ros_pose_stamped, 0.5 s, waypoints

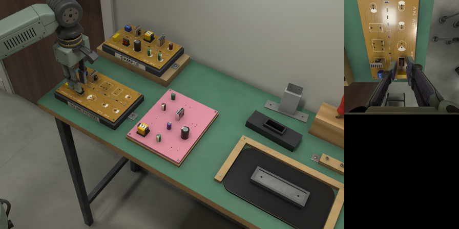R 660 316 934, 0 0 -100, -98 -21 0, 23. Camera 250 -435 1728, 49 45 -75, 71 -71 4
pose: {position: {x: 0.6604, y: 0.3164, z: 0.9343}, orientation: {x: -0.778, y: 0.628, z: 0.000, w: 0.001}}
gripper: {position: 0.0234}

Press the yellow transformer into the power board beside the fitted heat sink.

pose: {position: {x: 0.6906, y: 0.1277, z: 0.9498}, orientation: {x: -0.778, y: 0.628, z: 0.000, w: 0.001}}
gripper: {position: 0.0360}
